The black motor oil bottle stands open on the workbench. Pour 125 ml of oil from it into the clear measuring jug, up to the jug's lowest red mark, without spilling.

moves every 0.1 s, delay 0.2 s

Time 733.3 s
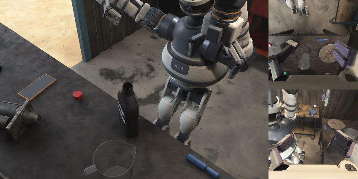C545 R497611456573541446441497419120e463621545 L555612386500600500575500434120e578589440

hold
R500501499499500501500
R499503498496499504500
R498507497492497508500
R498512495488496513500
R497517492483494518500
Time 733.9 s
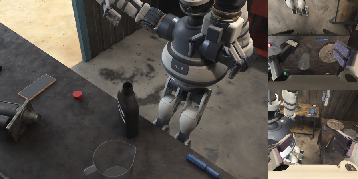C545 R497612456572543445443489418120e462622546 L555612386500600500575500434120e578589440

R496521490478492523500
R496524489476491527500
R496525488476490529500
R495524487478489530500
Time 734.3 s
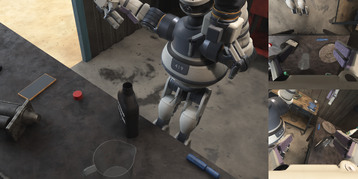C545 R496621452563547439462449422120e461625547 L555612386500600500575500434120e578589440

R495524487479489532500
R496523487479489532500e496506499
R497522487480488532500e496506499
R497523487482487533500e497504496
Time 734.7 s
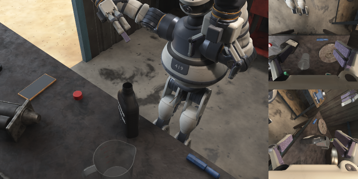C545 R494631446551553432505419441120e460628547 L555612386500600500575500434120e577589440

R497521487483487533500e499503496
R498521486484487534500e499501494
R498520486486487534500
R498520485487486535500
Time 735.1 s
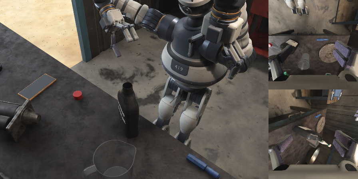C545 R493640440538557427554422468120e459629545 L555612386500600500575500434120e577589440

R498521484489486534500
R499519484490485534500
R500517485491485534500
R501514486493488530500
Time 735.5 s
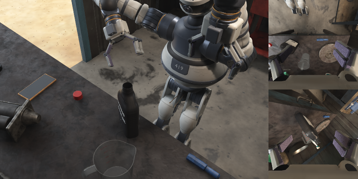C545 R492649433525560424590457496120e458627540 L554612386500600500575500434120e577589440

R501512488495490525500
R500508491496492519500e500496490
R500505495498495512500e499499493
R500503497499498506500
